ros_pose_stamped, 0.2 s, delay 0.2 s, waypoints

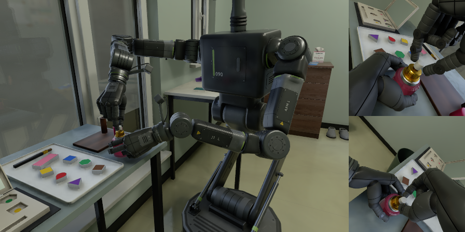R 548 -123 105, 2 3 -100, 85 52 3, 6, tips 15 31 124, 16 61 126, 6 45 63, -10 42 56, -22 42 51. L 548 -132 34, 9 -89 -45, -99 -11 0, 40, tips 15 -20 124, 24 -73 125, 6 -76 125, -11 -42 56, -22 -42 51. Base. Camera 932 493 369, -69 -65 -32, -68 73 -2
right_pose: {position: {x: 0.5479, y: -0.1226, z: 0.1053}, orientation: {x: -0.488, y: -0.873, z: -0.018, w: 0.002}}
right_gripper: {position: 0.0064}
right_thumb: {thumb_x: 0.0148, thumb_y: 0.0315, thumb_z: 0.1244}
right_index: {index_x: 0.0158, index_y: 0.0609, index_z: 0.1259}
right_middle: {middle_x: 0.0064, middle_y: 0.0449, middle_z: 0.0628}
right_ring: {ring_x: -0.0102, ring_y: 0.0418, ring_z: 0.0561}
right_little: {little_x: -0.0220, little_y: 0.0418, little_z: 0.0508}
left_pose: {position: {x: 0.5482, y: -0.1315, z: 0.0343}, orientation: {x: 0.634, y: -0.570, z: 0.389, w: 0.349}}
left_gripper: {position: 0.0400}
left_thumb: {thumb_x: 0.0148, thumb_y: -0.0196, thumb_z: 0.1241}
left_index: {index_x: 0.0235, index_y: -0.0728, index_z: 0.1253}
left_middle: {middle_x: 0.0061, middle_y: -0.0764, middle_z: 0.1254}
left_ring: {ring_x: -0.0105, ring_y: -0.0424, ring_z: 0.0559}
left_little: {little_x: -0.0223, little_y: -0.0423, little_z: 0.0508}
base: {forward: 0.0000, left: 0.0000, turn_left: 0.000}

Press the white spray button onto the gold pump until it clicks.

right_pose: {position: {x: 0.5481, y: -0.1241, z: 0.1112}, orientation: {x: -0.488, y: -0.873, z: -0.003, w: 0.004}}
right_gripper: {position: 0.0121}
right_thumb: {thumb_x: 0.0149, thumb_y: 0.0276, thumb_z: 0.1244}
right_index: {index_x: 0.0150, index_y: 0.0654, index_z: 0.1257}
right_middle: {middle_x: 0.0064, middle_y: 0.0437, middle_z: 0.0703}
right_ring: {ring_x: -0.0101, ring_y: 0.0403, ring_z: 0.0606}
right_little: {little_x: -0.0212, little_y: 0.0398, little_z: 0.0570}
left_pose: {position: {x: 0.5481, y: -0.1314, z: 0.0342}, orientation: {x: 0.635, y: -0.571, z: 0.387, w: 0.349}}
left_gripper: {position: 0.0253}
left_thumb: {thumb_x: 0.0162, thumb_y: -0.0312, thumb_z: 0.1221}
left_index: {index_x: 0.0227, index_y: -0.0682, index_z: 0.1240}
left_middle: {middle_x: 0.0057, middle_y: -0.0684, middle_z: 0.1230}
left_ring: {ring_x: -0.0102, ring_y: -0.0422, ring_z: 0.0561}
left_little: {little_x: -0.0217, little_y: -0.0419, little_z: 0.0510}
base: {forward: 0.0001, left: 0.0003, turn_left: 0.000}
